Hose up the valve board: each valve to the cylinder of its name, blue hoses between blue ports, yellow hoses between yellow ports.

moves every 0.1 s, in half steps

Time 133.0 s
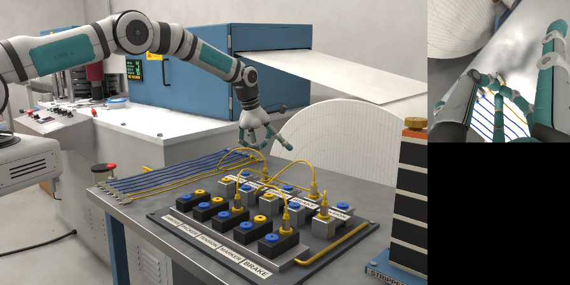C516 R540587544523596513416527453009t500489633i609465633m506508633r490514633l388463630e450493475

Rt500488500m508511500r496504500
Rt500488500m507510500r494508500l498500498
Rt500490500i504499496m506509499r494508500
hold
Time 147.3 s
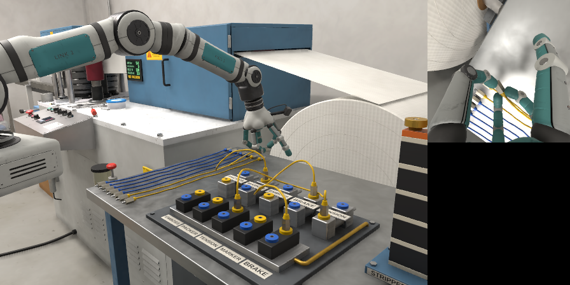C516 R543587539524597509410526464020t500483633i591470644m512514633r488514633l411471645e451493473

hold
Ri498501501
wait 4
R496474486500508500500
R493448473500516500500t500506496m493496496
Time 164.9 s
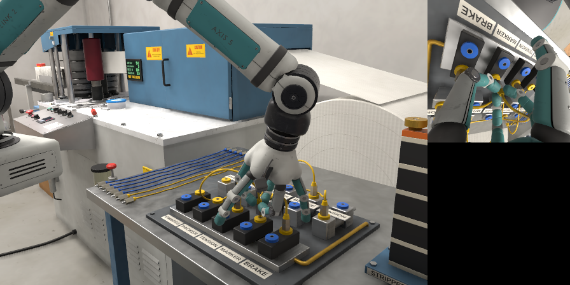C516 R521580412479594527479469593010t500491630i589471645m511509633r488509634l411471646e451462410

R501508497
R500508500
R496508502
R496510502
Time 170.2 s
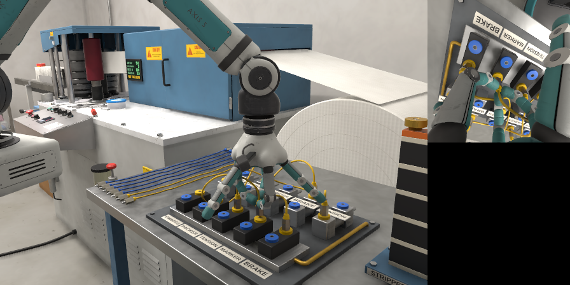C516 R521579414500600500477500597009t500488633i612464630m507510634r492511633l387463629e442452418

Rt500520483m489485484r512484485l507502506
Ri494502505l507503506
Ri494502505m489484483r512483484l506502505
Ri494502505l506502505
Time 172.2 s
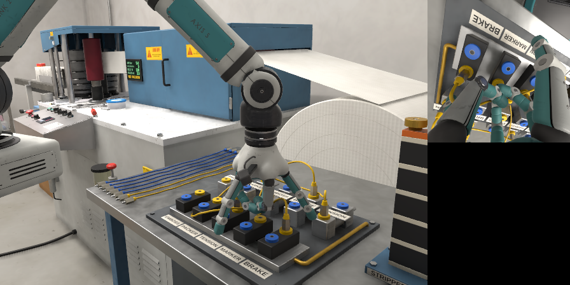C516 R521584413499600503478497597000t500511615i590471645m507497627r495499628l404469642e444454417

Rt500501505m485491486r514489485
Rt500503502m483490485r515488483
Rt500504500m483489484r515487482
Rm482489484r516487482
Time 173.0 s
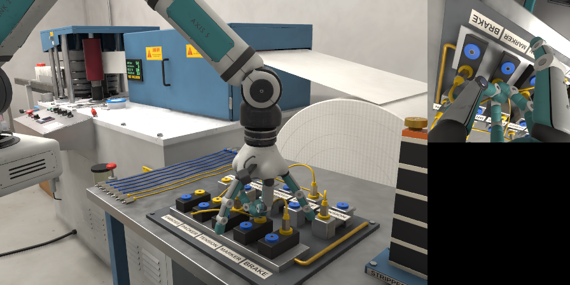C516 R521584413499600503478497597000t500508622i587472646m506496634r494498634l406470644e444454417

Ri514495492l493497495
Rt500508495i512496494m484488481r516486480l495498496
Rt500514488i504499498m480483472r520482472l501500500
Ri496502502m480484473r520483473l505502503
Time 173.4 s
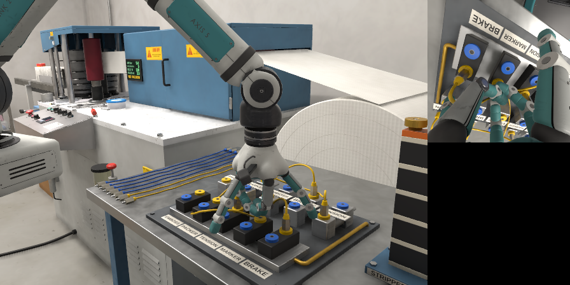C516 R521584413499600503478497597004t500514617i598468641m505493631r495494631l403468641e444454417

Rt500508495i495502503m482488478r518487477l506502504
Rt500502503i495501503m482491481r517490480l506502503
Rt500498507i495501502m482494485r518494484l505502502
Rt500498506i496501502
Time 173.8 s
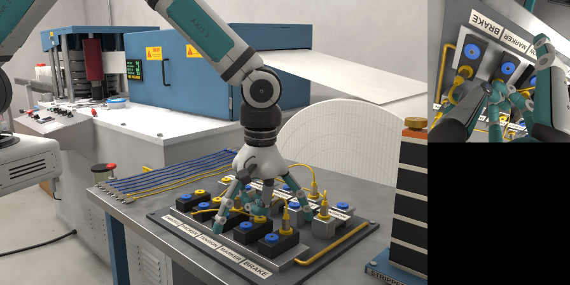C516 R521584413499600503478497597015t500520614i591470644m505487627r495488627l410470644e444454417

Rt500499503r518494484l502501501
Rt500499502i499501501m482495484r518494483
Rt500499501
hold
hold
Rt500499502
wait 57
R498476501t500498504i501499499m485494485r515493484l499500500
R498452501t500489510i509497495m490500492r510499491l491497495
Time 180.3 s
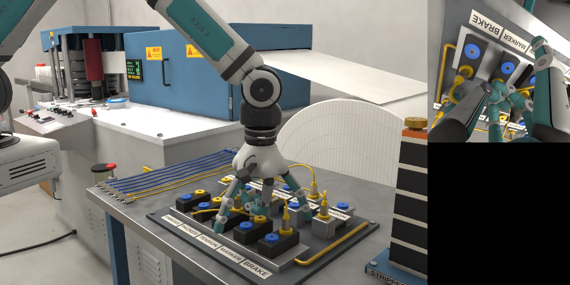C516 R521582413499600503478497597015t500520615i589471645m505487627r495488627l411471645e443454417

R497442499t500480514i516494490m499511501r501510500l484495491
R497442499497500499500t500476515i515495490m504518505r496517505
R498442501i513496491m504518506r496517505l487496491
R496442502497500499500t500486514i511497491m494507504r505507504l491497492
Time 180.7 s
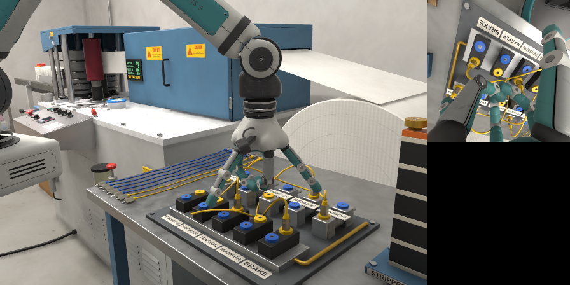C516 R521569413500600502477498597001t500504623i605466636m511500632r490500632l395466636e437448418

R498448501496500500500t500489510m494504501r506504501l493498494
R500458500t500488507m495505499r505505499l494498495
R497476499t500485505i503499497m498508497r502508497
R497490499t500483505m500510497r500510497
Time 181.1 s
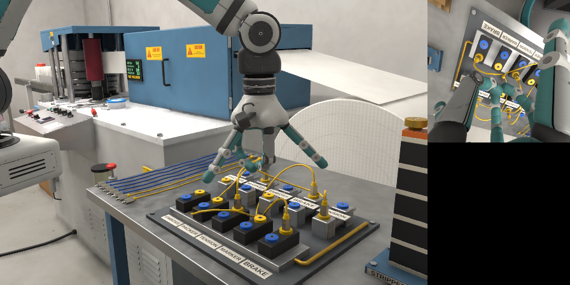C516 R521561413500600500477500597003t500494629i610465632m510506634r490506634l387463629e433446418

Rt500485503m503511498r497511498
Rt500488501m506511500r494511500
Rt500488501m506511501r494511501
Rm505508501r495508501
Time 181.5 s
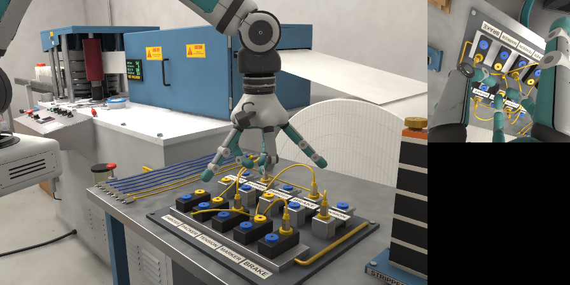C516 R521560413500600500477500597029t500477633i611464631m513518632r487518632l388464630e433446418

Rt500495500
hold
R492498501t500504500i502499498m498497500r502498500
R473498507501504497500t500506498i501499499m498497498r503497498l500500499
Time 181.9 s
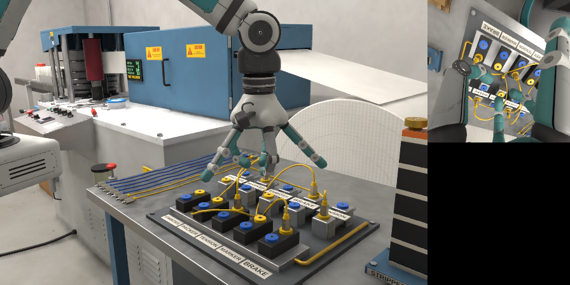C516 R520560413500600500477500597039t500472633i611464631m516522633r484522633l388464630e433445418

R450500514502510495500t500501500i502499498m500499500r500499500
R427502522501516491500t500500499m500499500r500499500
R413510525500520489500t500505497i499500501m496495497r503495497l499500499
R413526525501522487500t500501500i500500499m499499500r501499500l496499496
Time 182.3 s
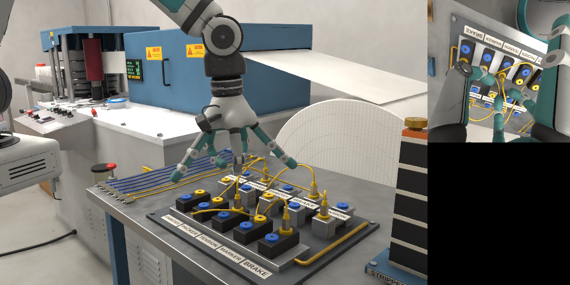C516 R506562417506600500489500599033t500476631i613463629m515520632r485520632l392465633e420438420

R425544523502522488500t500504498i499501501m497496497r503496497l497499497
R448552515501518491500t500498503i501500499m501502502r499502502l498499498
R471554508500512494500t500498502
R488546503i504499496
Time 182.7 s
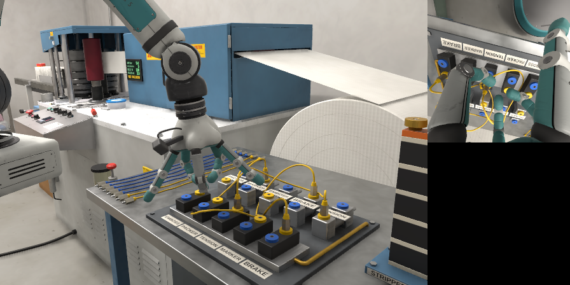C516 R494573421514599499502500600029t500477632i610464632m513518632r486518632l392465634e416436421

R498532501
R499516498i503499497
Rl496499496
hold
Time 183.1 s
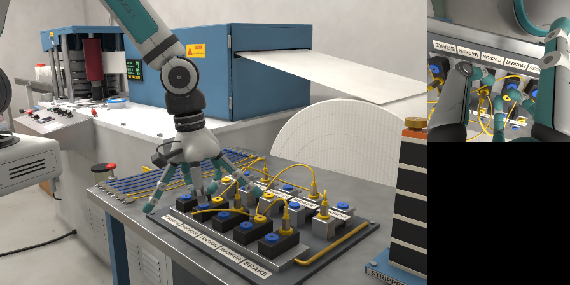C516 R494577421514599499503500600032t500476633i611464631m514519633r486519633l392465634e419438421

R498498501
R499502503503498501500t500501500i502499498m500499500l495498495
R502514504508488503500t500504498i501500499m498497498r502497498l496498496
R502526504511480506500t500502500i502499498m499498500r501498500l495498495
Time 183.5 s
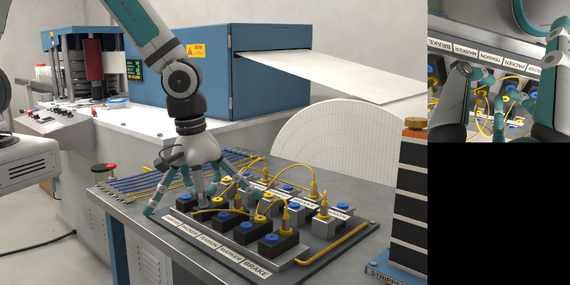C516 R494580421512599504497496600029t500478632i611464631m513518632r486519632l391465633e421438421

R501530502t500504498i500499500m498497498r503496498l497499497
R500528500t500499501i501499499m500501501r500500501l495499496
R498522501500500500500i501500499m500501501l496499496
R498516501i501500499
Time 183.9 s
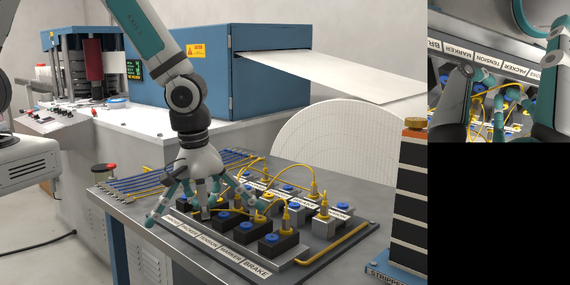C516 R494586422510599506493494600027t500478632i612464630m513518633r487517632l390464632e427441420

R498510501l496499496
R497506499i502499498l498499498
hold
hold
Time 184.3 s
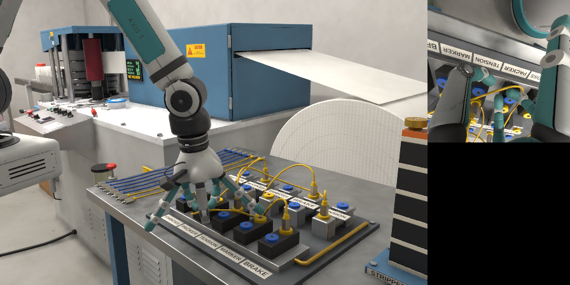C516 R494587422510599506493494600028t500478633i613463629m513518633r487518633l390464632e428442420

R500498500t500501500i501500499m500499500r501499500l497499497
Rt500504500m498496500r503497500
Rt500505500m497495500r503496500
Rt500505500r503496500
Rt500505500m497496500r503496500
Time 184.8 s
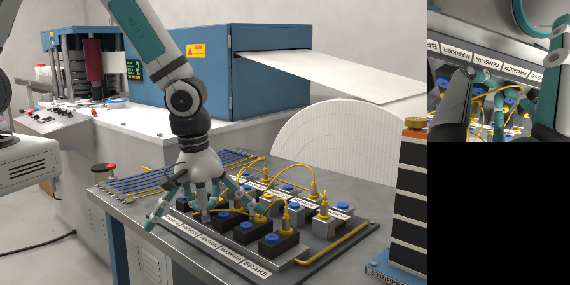C516 R494587422510599506493495600019t500482633i613463629m510514633r490515633l390464632e428442420

Rt500505500m497496500r503496500
Rt500505500m497496500r503496500
Rt500505500m497495500r503495500
Rt500505500m497495500r503495500
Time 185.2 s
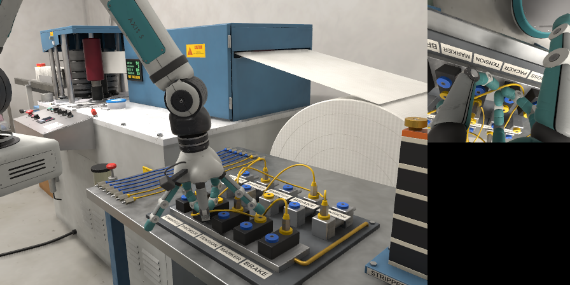C516 R494587422510599506493495600009t500488633i613463629m507510633r493510633l390464632e428442420

Rt500505499m496495499r503495499
Rt500506499m495495500r504495500
Rt500506499m495494500r505495501
Rt500501499m496496499r505494500
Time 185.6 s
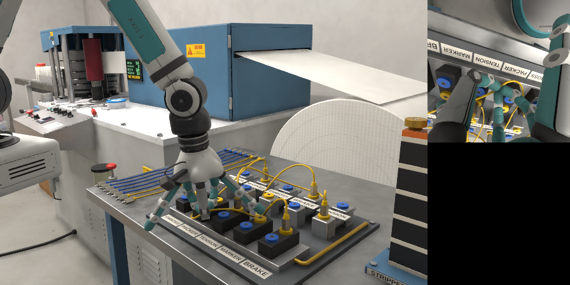C516 R494587422510599506493494600001t500491635i613463629m506506636r494506635l390464632e428442420

Rt500504497m496496497r503497497
Rt500511491i496501503m492491492r507492492l499500499
Rt500518485i494502505m488486486r511489486l502501502
Rt500519482i494502505m487484483r512486484l505502504
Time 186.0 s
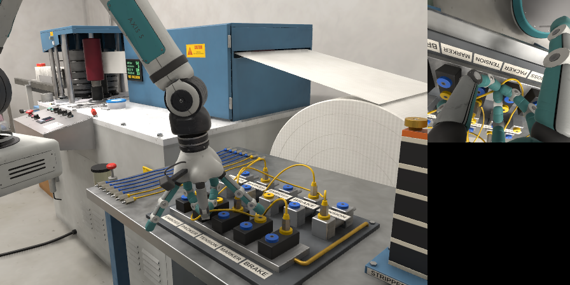C516 R494587422510599506493494600000t500492634i610464632m505505636r495504635l391465633e428442420

Ri494502505l506502505
Ri494502505l506502505
Ri494502505l506502505
Ri494502504l504501503
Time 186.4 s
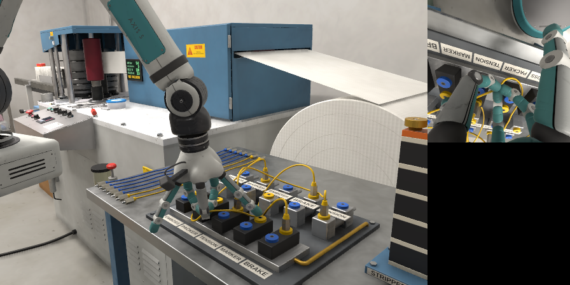C516 R494587422510599506493495600000t500493634i603466637m505504635r495504634l397467638e428442420

Ri494502504
Rt500517484i494502504m488486485
R500482500t500514488i493502504m490489488r510490489l503501502
R502460499t500510492i493502504m492492492r508493493l504501503
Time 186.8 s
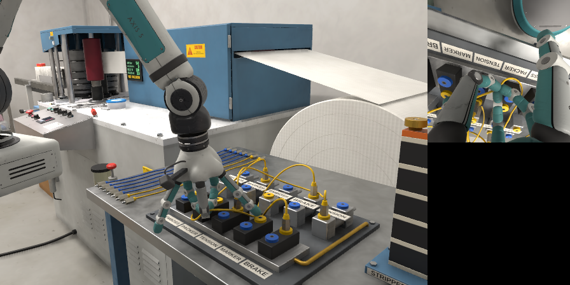C516 R494585422511599506493495600000t500493634i596469642m505504635r495504634l399467639e427441420

R506442498499498503500l502501501
R510432498i496502502
R513428501499498503500t500511491i497501501r508493492
R516430502497496503500m491491491l503501501
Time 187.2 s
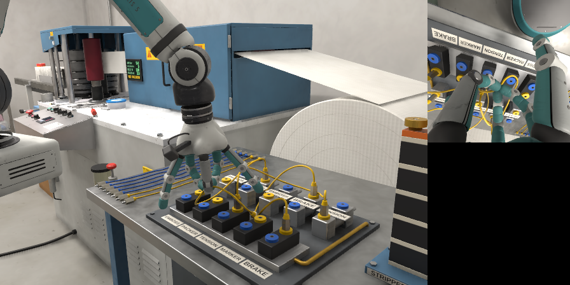C516 R496571421509599506492495600000t500492634i590471645m505504636r495504635l402468641e418437420

R516430502498496505500t500511490i498500501r508492491l504501502
R517430504498496505500t500512489m491490489r509491490l505501503
R515432509496496506500t500513489m490489489l505501503
R511432515496496506500t500513488r510490489
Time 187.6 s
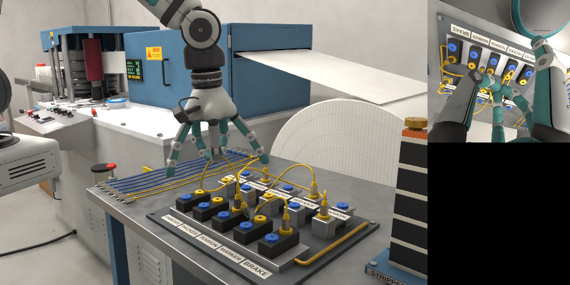C516 R500556422505600503489497599000t500492634i589471645m505504636r495504635l406469643e413435421

R508432518497496503500m490489488l502501501
R504432520497498503500t500514488
R501434523498498505500t500514487
R500436526498496505500m489488487r511489488l501500500
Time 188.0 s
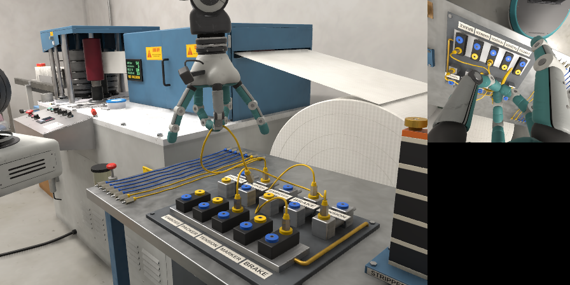C516 R501541427502600501487499599000t500493634i589471646m505504636r494504635l409470644e408434423

R498446522t500515486m489487486r511489487
R499458518
R498474512500500500500t500516485r511488487l502501500
hold
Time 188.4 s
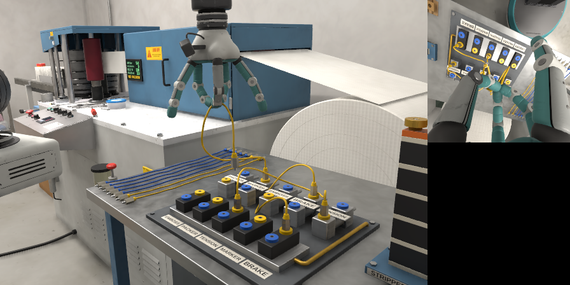C516 R501532431500600500486500599000t500493634i589471646m505504636r495504635l410471645e406433423

Rm488487485r512488486
Rt500517484m488486485
hold
Rm488486484r512487485
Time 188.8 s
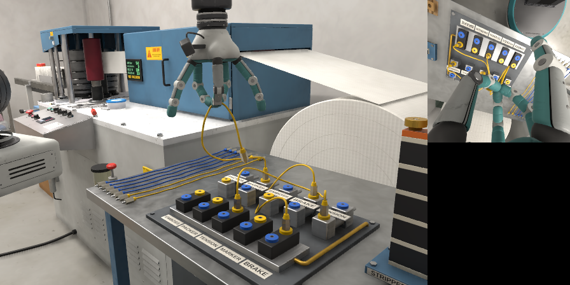C516 R501532431500600500486500599000t500493634i589471646m505504636r495504635l412471645e406433423

Rt500517483
R499500498
hold
hold
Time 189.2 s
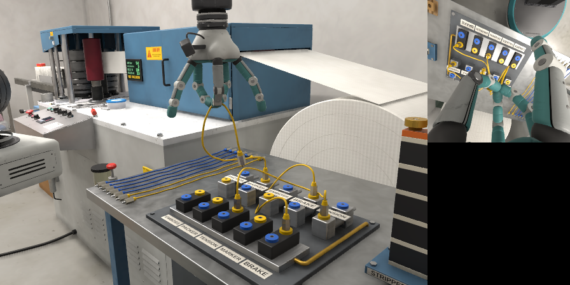C516 R501532431500600500486500599000t500493634i589471646m505504636r495504635l412471645e406433423

hold
hold
hold
hold
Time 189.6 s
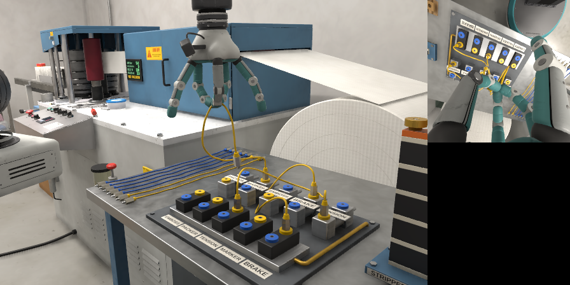C516 R501532431500600500486500599000t500493634i589471646m505504636r495504635l412471645e406433423

hold
hold
hold
hold
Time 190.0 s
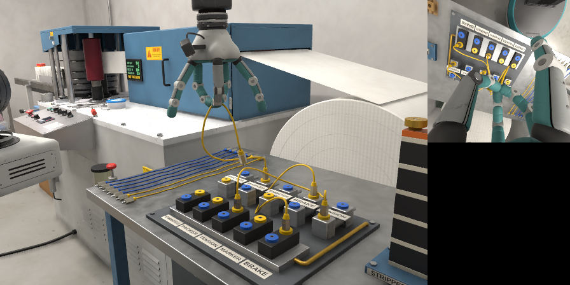C516 R501532431500600500486500599000t500493634i589471646m505504636r495504635l412471645e406433423

hold
hold
hold
hold
